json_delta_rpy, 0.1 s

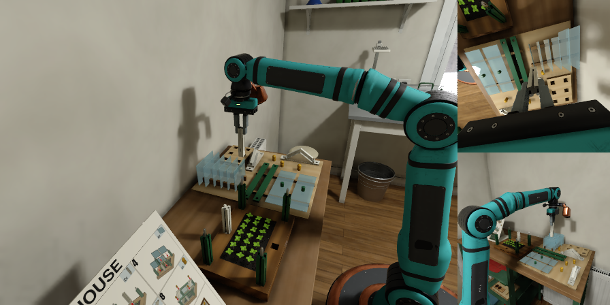R 687 -143 241, 0 0 -100, 100 -9 0, 19. Camera 423 697 620, 31 -83 -47, -94 -33 -4

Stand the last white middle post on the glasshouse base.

{"arm": {"position": {"x": -11.9, "y": 20.2, "z": -0.4}, "grip": 0.00}}
